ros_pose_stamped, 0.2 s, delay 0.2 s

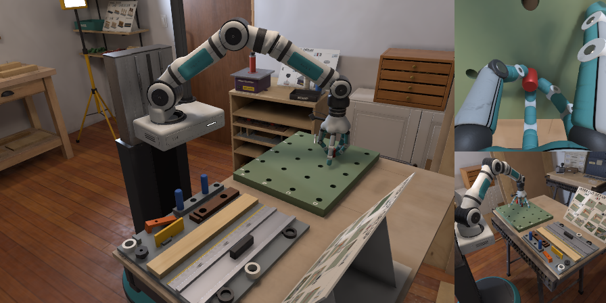R 591 375 914, 0 0 -100, 76 65 0, 20, tips 0 -19 146, 98 -31 141, 10 15 146, -10 15 146, -90 -29 145. Base. Camera 1155 -700 1523, -65 60 -46, 70 72 -5
pose: {position: {x: 0.5907, y: 0.3749, z: 0.9137}, orientation: {x: -0.421, y: -0.907, z: -0.001, w: 0.002}}
gripper: {position: 0.0205}
thumb: {thumb_x: 0.0000, thumb_y: -0.0187, thumb_z: 0.1463}
index: {index_x: 0.0978, index_y: -0.0313, index_z: 0.1414}
middle: {middle_x: 0.0100, middle_y: 0.0148, middle_z: 0.1463}
ring: {ring_x: -0.0104, ring_y: 0.0149, ring_z: 0.1462}
little: {little_x: -0.0901, little_y: -0.0292, little_z: 0.1448}
base: {forward: 0.0000, left: 0.0000, turn_left: 0.000}

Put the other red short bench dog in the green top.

pose: {position: {x: 0.5903, y: 0.3747, z: 0.9385}, orientation: {x: -0.423, y: -0.906, z: -0.003, w: 0.001}}
gripper: {position: 0.0381}
thumb: {thumb_x: 0.0000, thumb_y: -0.0291, thumb_z: 0.1459}
index: {index_x: 0.1059, index_y: -0.0344, index_z: 0.1354}
middle: {middle_x: 0.0171, middle_y: 0.0235, middle_z: 0.1463}
ring: {ring_x: -0.0172, ring_y: 0.0235, ring_z: 0.1458}
little: {little_x: -0.1020, little_y: -0.0331, little_z: 0.1378}
